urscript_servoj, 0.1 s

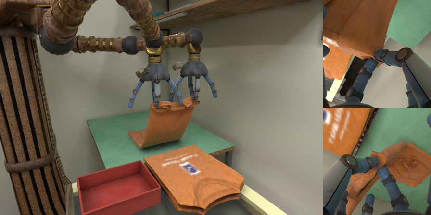R joints 81 109 -101 138 96 -69 -20, 452 -366 1137, 0 0 -100, 27 96 0, 1, tips 0 -9 177, 116 0 177, 0 12 178, -116 0 177. L joints -26 86 -79 44 78 -94 -37, 659 -363 1139, 1 1 -100, 27 96 1, 2, tips 0 10 178, 116 0 177, -1 -12 177, -116 0 177. Torso joints 451. Base. Camera 89 -1196 1377, 41 87 -28, 90 -43 -3
servoj([1.4066, 1.9077, -1.7572, 2.4093, 1.6688, -1.1981, -0.3441]) # right
rq_move(253) # right
set_thumb([0.000, -0.009, 0.177]) # right
set_index([0.116, 0.000, 0.177]) # right
set_middle([0.000, 0.012, 0.178]) # right
set_ring([-0.116, 0.000, 0.177]) # right
servoj([-0.4516, 1.4929, -1.3748, 0.7635, 1.3622, -1.6464, -0.6413]) # left
rq_move(253) # left
set_thumb([0.000, 0.010, 0.178]) # left
set_index([0.116, 0.000, 0.177]) # left
set_middle([-0.001, -0.012, 0.177]) # left
set_ring([-0.116, 0.000, 0.177]) # left
set_torso([0.451])
set_base([0.000, 0.000, 0.0000])

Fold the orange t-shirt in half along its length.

rq_move(255) # right
set_thumb([0.000, 0.003, 0.169]) # right
set_index([0.116, 0.000, 0.176]) # right
set_middle([0.000, -0.008, 0.165]) # right
set_ring([-0.116, 0.000, 0.176]) # right
rq_move(255) # left
set_thumb([0.000, -0.004, 0.169]) # left
set_middle([0.000, 0.008, 0.165]) # left
set_ring([-0.115, 0.000, 0.177]) # left
set_base([0.000, 0.000, 0.0002])
